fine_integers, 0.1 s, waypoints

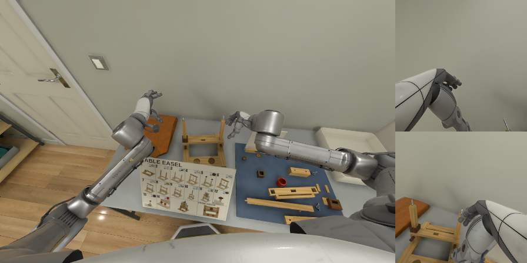R 549 -205 289, 9 41 -91, 97 -23 -1, 64, tips 12 10 134, 25 91 136, 7 91 135, -11 43 71. L 651 110 363, 59 -36 -72, -78 -5 -62, 104, tips 9 10 133, 25 -112 135, 6 -113 135, -11 -113 131. Base. Camera 130 -10 825, 62 -6 -78, -11 -99 0
54881,-20507,28852,-22203,-17486,-4853,6445,1197,1019,13393,2522,9092,13572,660,9076,13543,-1072,4339,7100,65129,11016,36309,-18611,20078,-10659,10370,877,993,13309,2489,-11245,13485,650,-11261,13530,-1135,-11318,13131,0,0,0

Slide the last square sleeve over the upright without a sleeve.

54299,-21375,28141,-22281,-17399,-4905,6432,1147,1038,13390,2520,9111,13572,661,9059,13543,-1073,4339,7016,65194,11163,36270,-18629,20144,-10629,10370,877,991,13309,2492,-11246,13485,651,-11256,13531,-1136,-11318,13131,12,59,-10
